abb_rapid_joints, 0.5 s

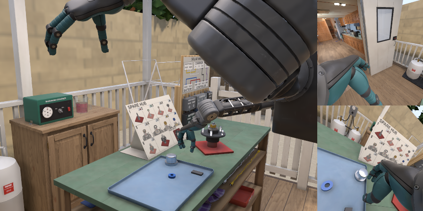R joints 56 33 -81 103 24 -77 78, 540 -80 977, -1 -1 -100, 100 -8 -1, 46, tips 15 16 125, 24 77 126, 6 77 125, -10 40 66. L joints 74 119 -35 133 80 -94 103, 336 520 1424, 48 -5 -88, -18 -98 -5, 96, tips 15 12 123, 21 -106 124, 4 -106 125, -13 -107 122. Torso joints 576. Base. Camera -222 785 1421, 73 -65 -21, -67 -75 2
T_ROB_R: MoveAbsJ [56.1,33.2,-81.4,102.6,24.3,-76.9,78.2], vmax, fine, tool0;
T_ROB_R: g_MoveTo 45.6;
T_ROB_R: Set_thumb [14.6,16.4,124.8];
T_ROB_R: Set_index [24.3,77.0,125.7];
T_ROB_R: Set_middle [5.9,76.9,125.5];
T_ROB_R: Set_ring [-9.7,40.0,65.9];
T_ROB_L: MoveAbsJ [73.6,118.8,-35.2,132.8,80.0,-93.6,103.2], vmax, fine, tool0;
T_ROB_L: g_MoveTo 96.0;
T_ROB_L: Set_thumb [15.0,12.0,123.1];
T_ROB_L: Set_index [21.1,-105.6,124.2];
T_ROB_L: Set_middle [4.0,-106.2,125.3];
T_ROB_L: Set_ring [-12.6,-106.9,121.5];
Set_torso [576.1];
Set_base [0.0,0.0,0.0];

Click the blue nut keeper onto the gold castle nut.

T_ROB_R: MoveAbsJ [55.9,24.1,-86.0,97.6,24.0,-67.3,67.3], vmax, fine, tool0;
T_ROB_R: g_MoveTo 46.1;
T_ROB_R: Set_thumb [14.8,16.4,124.8];
T_ROB_R: Set_index [24.4,77.2,125.9];
T_ROB_R: Set_ring [-9.8,40.4,65.2];
T_ROB_L: MoveAbsJ [73.8,118.9,-35.5,133.0,79.9,-93.3,103.3], vmax, fine, tool0;
Set_torso [577.3];
